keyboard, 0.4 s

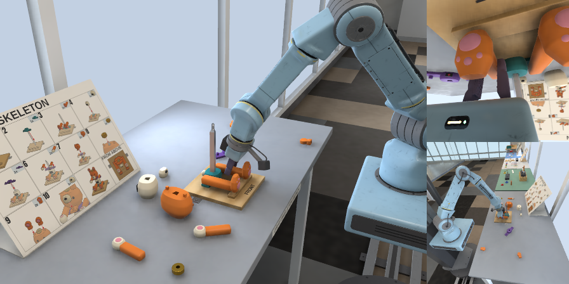R 43 559 958, -26 95 14, -47 1 -88, 23. Camera 599, 0 44 90, 100 0 0

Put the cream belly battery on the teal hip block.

> r1 s1 z15
